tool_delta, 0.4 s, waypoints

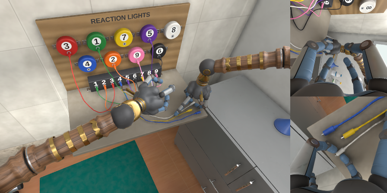R 320 821 644, 0 100 0, -61 0 79, 19, tips 0 -19 162, 146 0 157, -1 20 162, -146 0 158. L 105 584 532, 57 34 75, -41 -67 62, 55, tips 0 37 179, 37 0 179, 0 -37 179, -37 0 179. Base. Camera 821, 3 77 64, 100 -4 0

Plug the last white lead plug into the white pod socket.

R500500501500500500495t500503500i500500500m501496500r500500500 L500501500500500500499t500500500i500500500m500500500r500500500 B500500500
